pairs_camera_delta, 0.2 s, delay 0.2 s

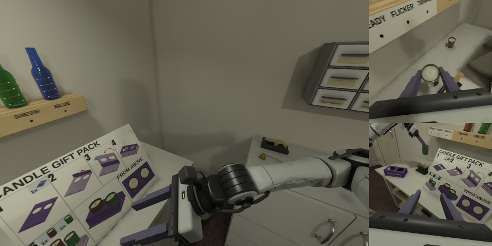R -122 236 328, -87 45 21, -2 -47 88, 65. L -646 258 228, -25 31 92, 94 -17 31, 58. Base. Camera 1360, 0 -88 -47

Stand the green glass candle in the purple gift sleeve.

R: position x=+0 y=+0 z=+0 rotation rx=+0.0 ry=+0.1 rz=+0.0 | L: position x=+39 y=+37 z=-84 rotation rx=-0.4 ry=+3.7 rz=+2.1 grip=-10 | base forward=+0 left=+0 turn_left=+0.0
